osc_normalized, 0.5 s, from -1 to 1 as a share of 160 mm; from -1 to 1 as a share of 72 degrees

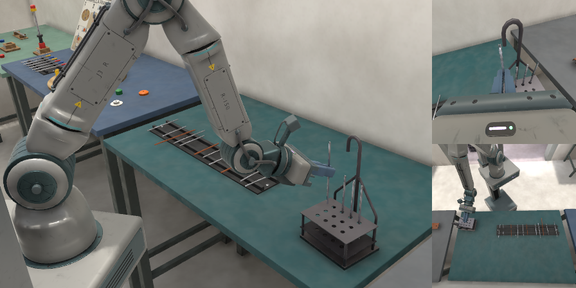R 360 -490 971, 55 -71 -44, -79 -61 0, 3. Base. Camera -561 -548 1522, 84 28 -46, 28 -96 -7

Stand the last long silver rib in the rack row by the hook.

[0.017, -0.079, -0.054, 0.000, 0.000, 0.000, 0.90, 0.000, 0.000, 0.000]
